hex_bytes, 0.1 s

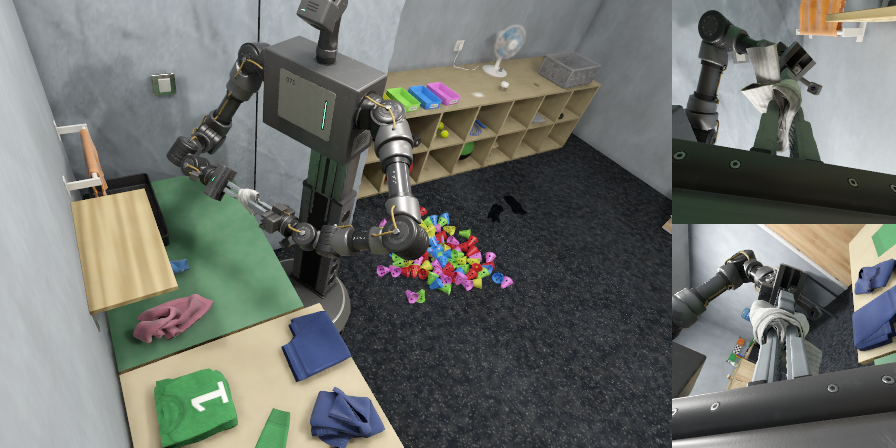R -165 908 1024, 82 0 -58, -41 70 -58, 7. L -123 906 993, -82 0 58, -56 -24 -79, 12. Base. Camera 2058, 10 69 72, 99 -15 0

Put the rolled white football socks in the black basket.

8008027DD800800800EC78038007DC800800800EF0800800800
